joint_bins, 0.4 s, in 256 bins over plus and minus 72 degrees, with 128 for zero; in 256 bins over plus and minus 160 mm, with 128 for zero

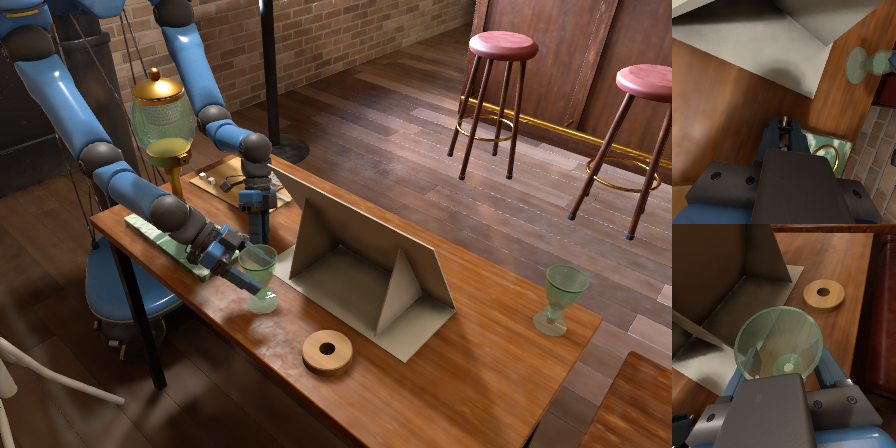R joints 6 50 49 34 -55 -42, 860 -194 824, 72 38 -58, 47 -88 0, 70. L joints -20 43 65 12 -81 32, 711 -60 766, 35 -35 -87, 12 -90 41, 17. Torso joints 477. Base. Camera 1486 -713 1551, -51 62 -59, 77 64 2

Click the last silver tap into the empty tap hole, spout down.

128 128 128 128 128 128 165 125 131 130 115 118 127 21 128 128 128 128
